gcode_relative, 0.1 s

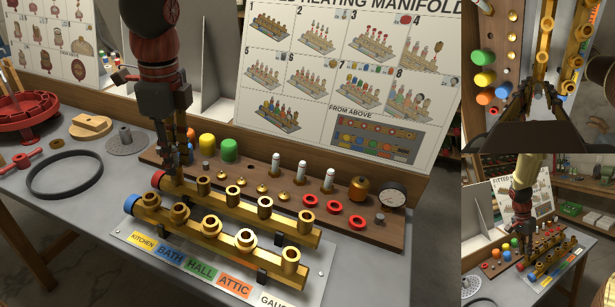R 511 -123 959, 0 0 -100, -100 8 0, 25. Base. Camera 86 -332 1322, 78 17 -60, 21 -98 -2

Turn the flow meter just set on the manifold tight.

G91 G1 X0.0 Y0.0 Z0.0 A0.0 B0.0 C-8.0 S18.3
